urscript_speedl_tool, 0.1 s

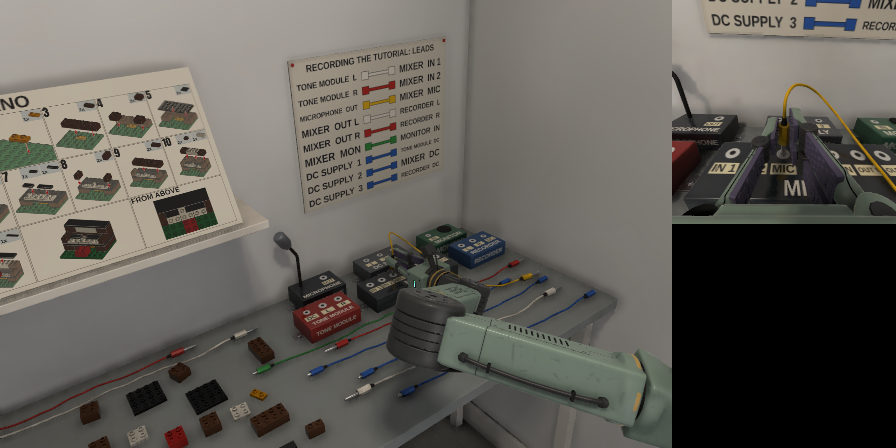R 101 616 1049, -53 8 84, 85 -2 53, 13. Base. Camera 706, -3 43 90, 100 8 0

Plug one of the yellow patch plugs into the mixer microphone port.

speedl(in_tool([-0.020, 0.000, 0.001, 0.00, 0.00, 0.00]), a=5)
rq_move(239)
set_base([0.000, 0.000, 0.00])
